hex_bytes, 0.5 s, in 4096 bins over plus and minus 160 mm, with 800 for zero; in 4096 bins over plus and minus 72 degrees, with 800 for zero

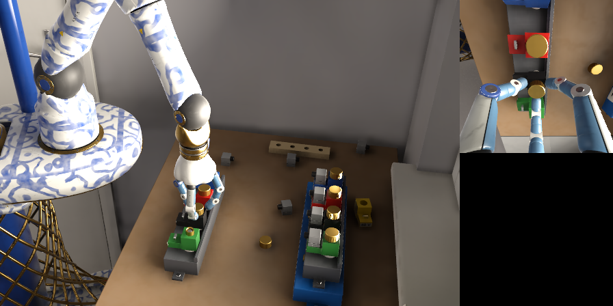R -75 840 978, 1 100 1, 76 0 -65, 35, tips 0 -26 147, 22 13 146, -22 13 147. Base. Camera 1758, 0 58 82, 100 0 0

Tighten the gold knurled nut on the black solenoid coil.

8027FF7F7801805183C09800800800800800800800800800800800800
